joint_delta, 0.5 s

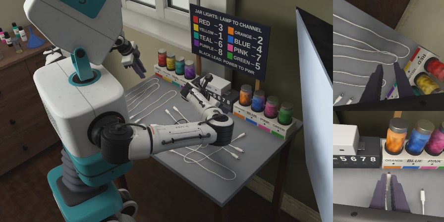R joints 78 16 -97 90 33 -71 -95, 619 -22 859, 70 3 -71, 4 -100 0, 11. L joints 14 72 -10 115 64 -82 -15, 463 426 892, 39 4 -92, 61 74 29, 26. Torso joints 341. Base. Camera -150 -904 1801, 37 69 -62, 84 -54 -9

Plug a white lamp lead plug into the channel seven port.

R478407492366500604426489 L499500501500501501500500 B500500500
